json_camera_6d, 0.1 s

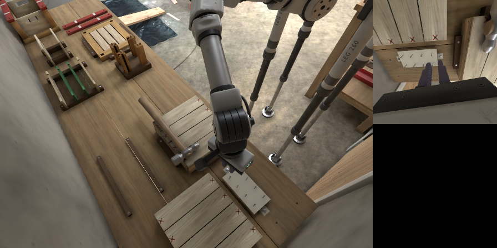R 125 122 607, 15 53 83, -69 -54 47, 16. Base. Camera 686, -7 -54 -84
{"arm": {"position": [0.125, 0.122, 0.607], "rotation": [-0.705, 0.648, -0.288, -0.693, -0.543, 0.474], "gripper": 0.016}, "base": [0.000, 0.000, 0.000]}

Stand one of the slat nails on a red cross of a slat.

{"arm": {"position": [0.138, 0.146, 0.631], "rotation": [-0.771, 0.608, -0.190, -0.614, -0.630, 0.475], "gripper": 0.016}, "base": [0.000, 0.000, 0.000]}
